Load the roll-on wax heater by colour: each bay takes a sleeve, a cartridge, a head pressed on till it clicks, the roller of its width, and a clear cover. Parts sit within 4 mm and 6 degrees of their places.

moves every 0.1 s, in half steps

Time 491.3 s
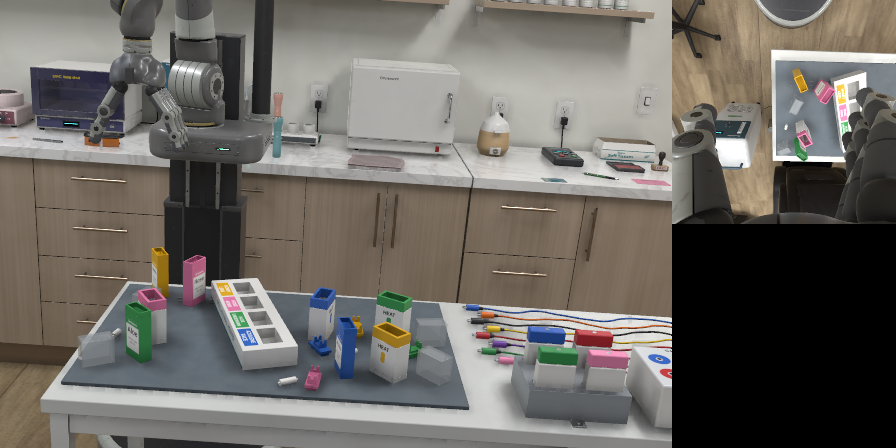C517 R400580650500600500600500496152t500408676i530590678m500590678r470590678e410468739

hold
Ri500503499r500503499
Ri500513494r500513494
Ri500520490r500520490
Ri500528482r500528482
Ri500522485r500522485
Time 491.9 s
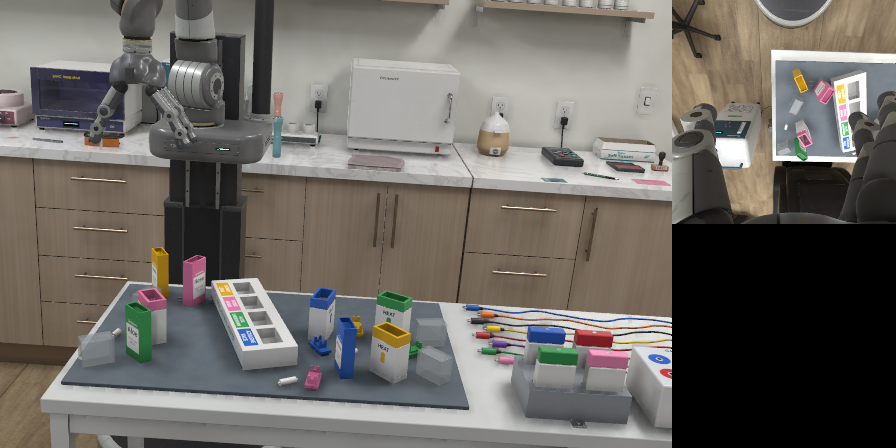C517 R400580650500600500600500496152t500408676i530609669m500590678r470609669e410468739

Ri500515489r500515489
Ri500508494r500508494
hold
Rt500501500m500499500
Rt500509500m500491500
R500502500t500512500m500488500
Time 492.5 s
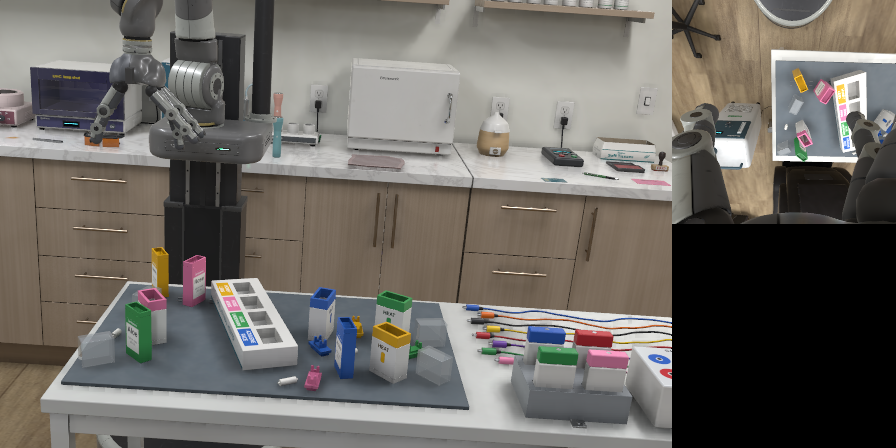C517 R400580650500600500600500496149t500412677i530625657m500585679r470625657e410468739

R500504500t500511500m500489500
Rt500509499m500490499
Rt500508499m500489499
Rt500507500m500489500
Rt500507500m500488500
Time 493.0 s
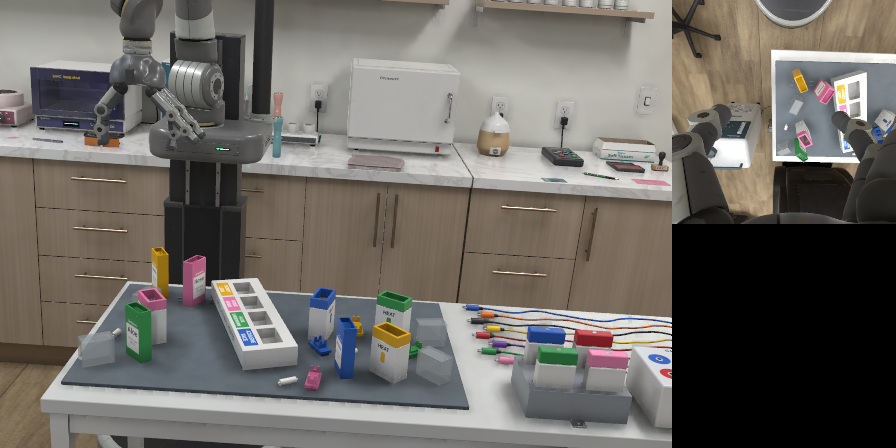C517 R400581650500600500600500496118t500426676i530625657m500567678r470625657e410468739

Rt500507500m500488500
Rt500508500m500488500 B500500503
Rt500508500m500488500 B500500509
Rt500508500m500488500 B500500517
Rt500509500m500488500 B500500525
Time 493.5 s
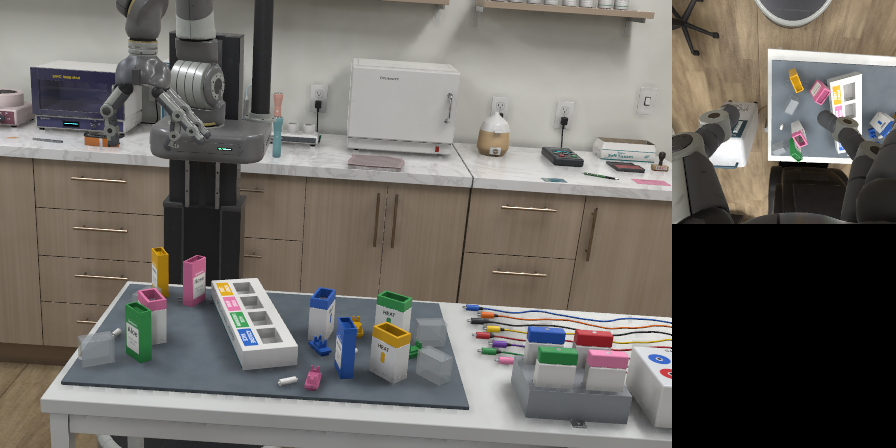C517 R403581650500600500600500499093t500435676i530625657m500551678r470625657e410468739

R502500500t500509500m500488500 B500500532
Rt500510500m500489500 B500500540
Rt500510500m500495500 B500500547
Rt500510500m500496500 B500500553
Rt500511500 B500500558
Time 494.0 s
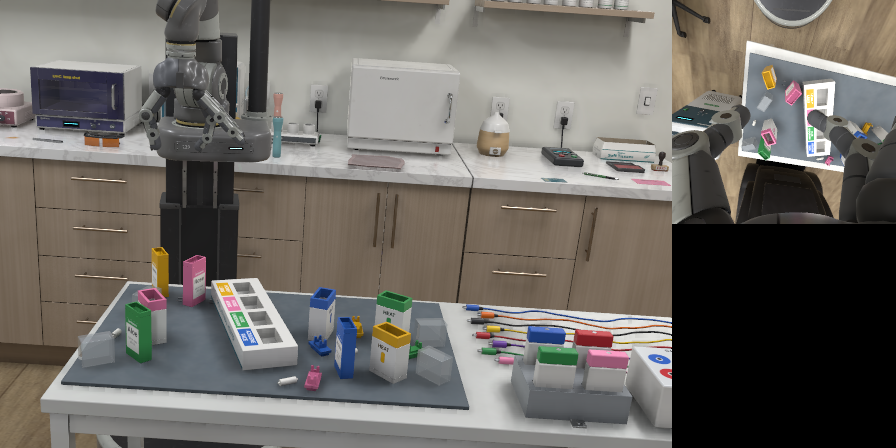C517 R422581650500600500599500515068t500447676i530625657m500539678r470625657e415468738

Rt500511500 B500500563
R502500500t500507500m500498500 B500500568
Rt500511498i500497502m500481496r500497502 B500500572
Rt500505500i500499500m500499500r500499500 B500500576
Ri500501499m500503501r500501499 B500500579
